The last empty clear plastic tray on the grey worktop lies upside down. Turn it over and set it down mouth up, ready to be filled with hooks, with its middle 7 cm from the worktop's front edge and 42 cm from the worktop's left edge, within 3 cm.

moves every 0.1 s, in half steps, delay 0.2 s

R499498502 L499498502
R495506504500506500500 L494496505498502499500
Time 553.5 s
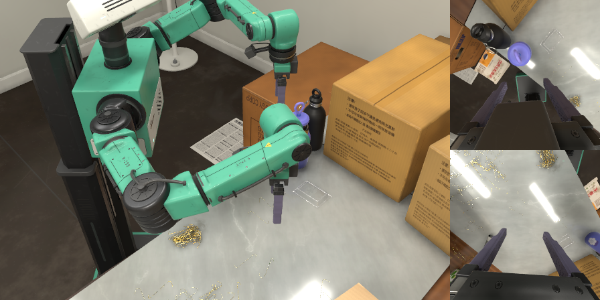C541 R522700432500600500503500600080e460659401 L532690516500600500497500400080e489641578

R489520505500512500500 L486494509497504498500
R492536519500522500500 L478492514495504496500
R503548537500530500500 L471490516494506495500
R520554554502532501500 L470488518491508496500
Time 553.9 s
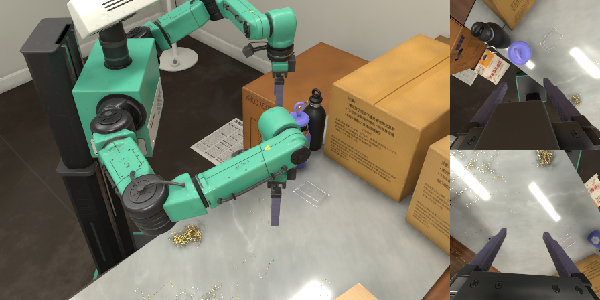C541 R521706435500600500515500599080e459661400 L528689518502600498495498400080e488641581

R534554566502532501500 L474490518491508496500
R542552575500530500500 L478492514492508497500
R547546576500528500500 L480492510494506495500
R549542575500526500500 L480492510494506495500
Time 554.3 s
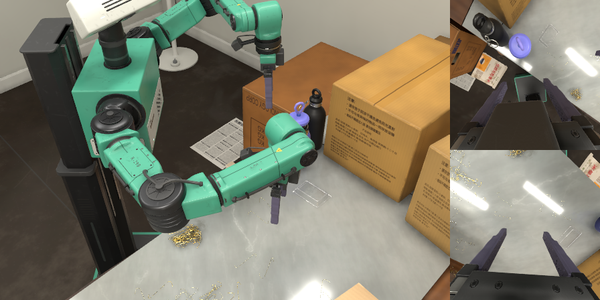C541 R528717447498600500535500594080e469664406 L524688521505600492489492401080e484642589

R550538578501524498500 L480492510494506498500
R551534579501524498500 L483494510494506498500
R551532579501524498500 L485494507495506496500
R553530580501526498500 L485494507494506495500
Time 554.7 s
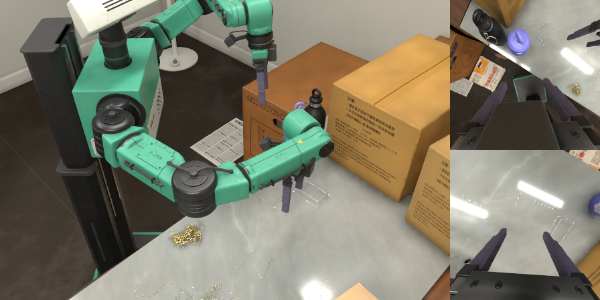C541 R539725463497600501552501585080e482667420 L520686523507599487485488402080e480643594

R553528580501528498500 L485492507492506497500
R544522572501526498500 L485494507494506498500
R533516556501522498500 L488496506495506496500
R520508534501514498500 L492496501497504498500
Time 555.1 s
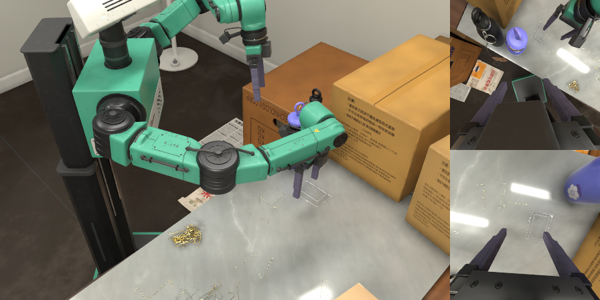C541 R550732479497600502568501573080e491670438 L518685524510598482480484403080e477644599

L496496499498502499500
R502498501 L497498498
hold
hold
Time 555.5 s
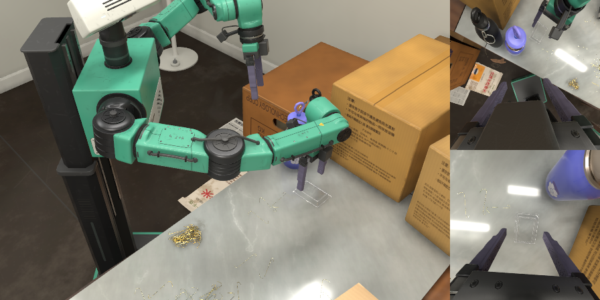C541 R552733484497600502572501569080e493670444 L517685525511597480478483404080e476645600

hold
hold
R496496499 L496498499
hold
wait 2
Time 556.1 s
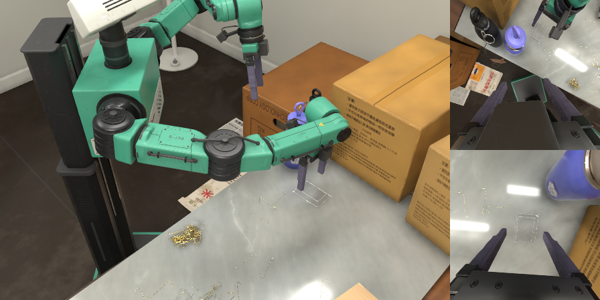C541 R552733484497600503572500569080e493670444 L517685525510597480478483404080e476645600

R496510502497502498500
R495522506495502494500
R495538506495502494500
R496548502
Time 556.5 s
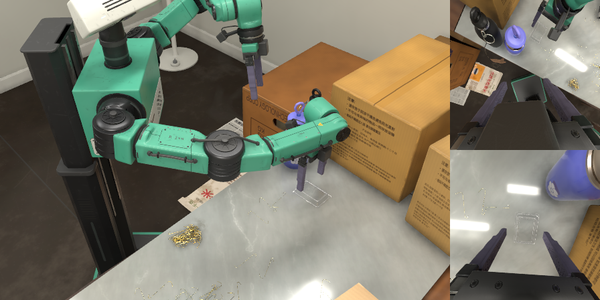C541 R552735485499600500573500569080e493671444 L517685525510597480478483404080e476645600

R496542499
R497528500
R498514499
R498504499 L497498500
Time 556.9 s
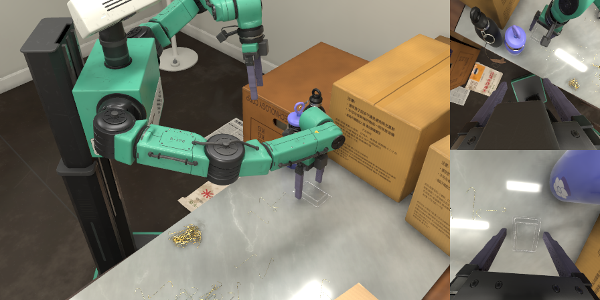C541 R552744485500600499573500568080e492674445 L517685525510597480478483404080e476645600

hold
R497498500500500500472
hold
hold
R498498499
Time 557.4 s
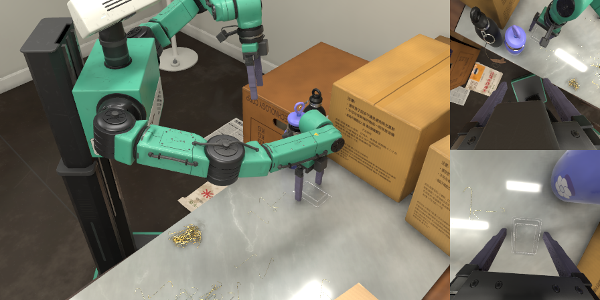C541 R552745485500600499573500568080e492675445 L517685525510597480478483404080e476645600

R498498499500500500497
hold
hold
R492490494 L501484491495504496500
R485480489503500500500 L504470481489510492500
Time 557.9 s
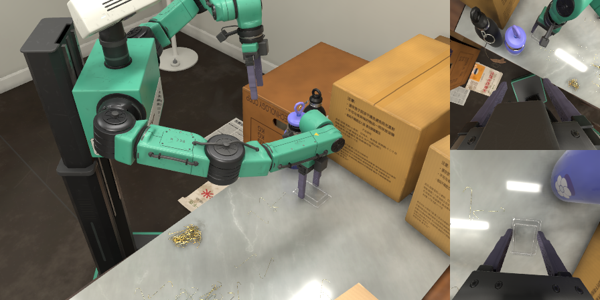C541 R552745485500600499573500568054e492675445 L517685525510597480478483404080e476645600

R478468482509504504500 L505462469482518487500
R471462479515508511500 L504464461478522486500
R466464478520510517500 L502478457476524485500
R465466480528514520500 L500492456477522484500e493510510
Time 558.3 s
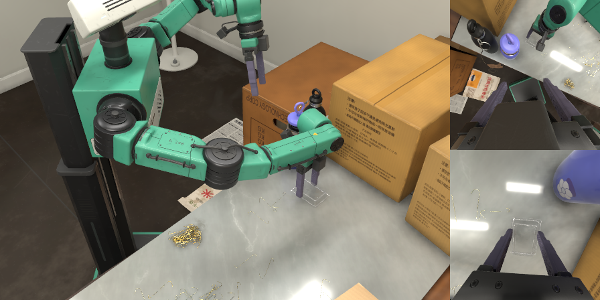C541 R549740483499600503575499567054e491673437 L518679520514594470467475409080e475645601

R466470483529514521500 L499504460481518486500
R469474485529514521500 L496510465483516490500
R469476488529514521500 L493514468483516490500
R471476489531516522500 L493518468485514489500
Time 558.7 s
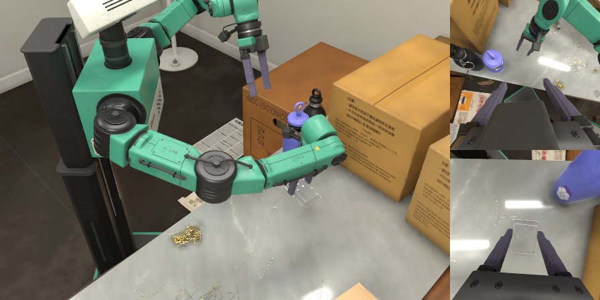C541 R542733479486596523581497559054e487675429 L518678511518587453451467419080e474648602

R473476490531514522500 L493520468485514489500
R474478488529514521500 L493524468484514491500
R472478487529514521500 L492528470486514492500
R472476487529514521500 L491528469487512491500
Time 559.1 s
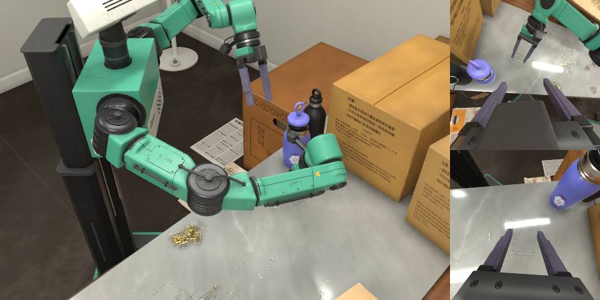C541 R536728476475584548588499548054e483679423 L517683503518579441439462431080e474652604

R472476487529514521500 L491528469485512489500
R472476487529514521500 L491530469484514491500
R472476487529514521500 L491532469485514489500
R475474487529514521500 L491532469485514489500
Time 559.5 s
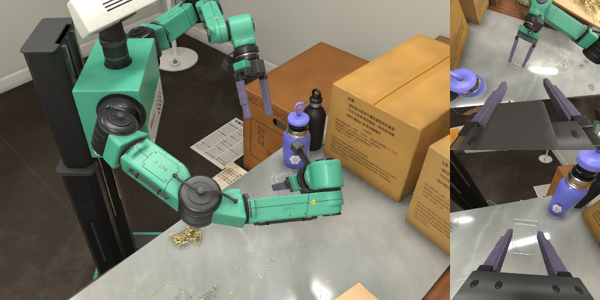C541 R531724473469569565592503540054e478683419 L516689497517572433431460440080e474657604

R475474487529514521500 L489532467487514491500
R473474486531514522500 L491532469486512492500
R473474486531514522500 L491530469484512491500e507522493
R476474485529514521500 L491530469485514489500e510522490
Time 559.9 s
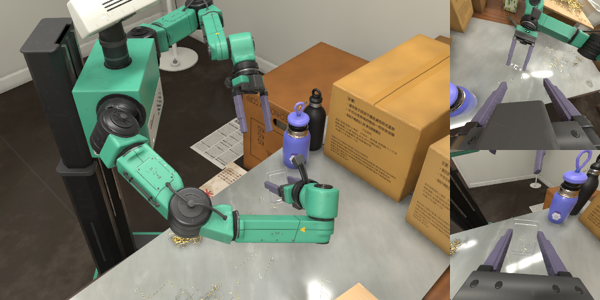C541 R526718470468548582595510531054e472687415 L514696490514564424422459452080e476663603

R476474485529514521500 L492528470485514489500e512522487
R476474485529514521500 L492528470487512491500
R476474485529514521500 L494524471487512491500
R477472484529514521500 L492522470484514491500
